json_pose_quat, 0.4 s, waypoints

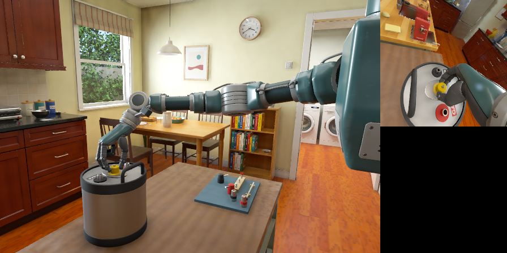R 696 -14 1034, -12 8 -99, 51 86 0, 22, tips 15 29 124, 24 66 125, 7 65 125, -10 40 63, -21 39 57. Base. Camera 147 521 1310, 46 -87 -19, -88 -47 2
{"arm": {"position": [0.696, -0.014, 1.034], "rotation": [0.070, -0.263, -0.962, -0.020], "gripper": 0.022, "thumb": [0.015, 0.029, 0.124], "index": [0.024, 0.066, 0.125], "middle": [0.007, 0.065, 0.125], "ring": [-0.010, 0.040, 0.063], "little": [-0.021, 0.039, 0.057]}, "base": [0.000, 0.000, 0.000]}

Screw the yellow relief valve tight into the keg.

{"arm": {"position": [0.696, -0.013, 1.036], "rotation": [0.062, -0.510, -0.857, -0.037], "gripper": 0.006, "thumb": [0.016, 0.041, 0.121], "index": [0.022, 0.059, 0.123], "middle": [0.006, 0.058, 0.123], "ring": [-0.010, 0.040, 0.060], "little": [-0.021, 0.040, 0.054]}}
